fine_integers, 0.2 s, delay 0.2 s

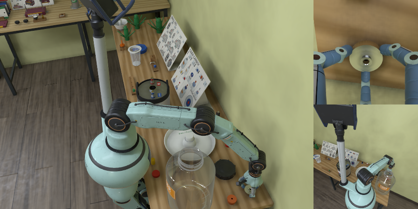R 584 -247 20, 0 0 -100, 30 95 0, 53, tips 0 -34 146, 30 17 147, -30 17 146. Base. Camera 7 -1027 1460, 11 73 -67, 98 -21 -6
58351,-24669,2026,4816,31012,43,5319,0,-3390,14630,3039,1742,14659,-3037,1711,14648,0,0,0

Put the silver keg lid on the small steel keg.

58278,-24607,2837,4813,31010,44,3649,0,-2120,14257,1179,765,14045,-1173,738,14035,1,-12,0
